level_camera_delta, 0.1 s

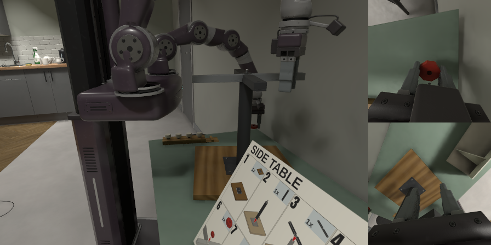R 261 103 581, -1 100 0, -56 0 -83, 43. L 359 416 1151, 2 100 1, 99 -2 -16, 40. Base. Camera 478, -1 32 95, 100 4 0

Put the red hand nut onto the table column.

R500500500500500500500 L465449484499473501495 B500500500
